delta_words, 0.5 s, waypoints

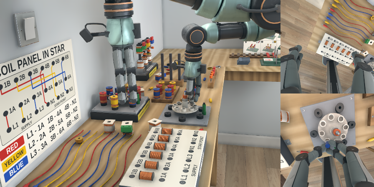R 170 402 1091, -1 100 7, 44 -6 89, 1, tips 0 -10 145, 12 12 147, -12 4 145. L -46 207 663, 0 100 0, -13 0 99, 126, tips 0 75 145, 12 -74 147, -12 -74 147. Base. Camera 1288, -2 32 95, 100 5 0

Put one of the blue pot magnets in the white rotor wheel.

R down 17 away 1 tipright 1 close 1t500504498i500492497m500500500 L right 0 B500500500
